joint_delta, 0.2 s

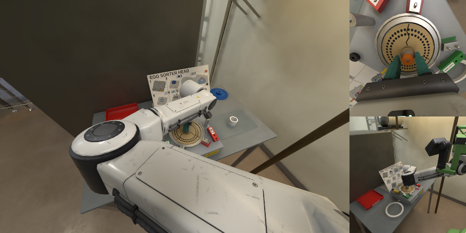R joints -38 81 109 115 107 77 59, 794 -97 945, 0 0 -100, -66 75 0, 40. Torso joints 525. Base. Camera 509 154 1444, 57 -35 -75, -52 -85 0

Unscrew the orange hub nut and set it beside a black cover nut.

R508527519501484470783500 T499 B500500500
